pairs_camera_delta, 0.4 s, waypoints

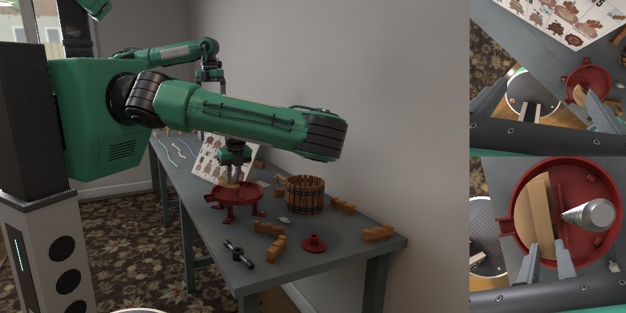R -8 79 1070, -7 87 49, 93 -12 34, 21. L -99 -238 1254, 2 96 26, 84 12 -53, 110. Base. Camera 512, -3 -96 -27

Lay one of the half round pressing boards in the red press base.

R: position x=+6 y=+11 z=+5 rotation rx=+0.0 ry=+0.1 rz=+0.0 grip=-21 | L: position x=+0 y=+0 z=+0 rotation rx=+0.0 ry=+0.0 rz=-0.1 | base forward=+0 left=+0 turn_left=+0.0
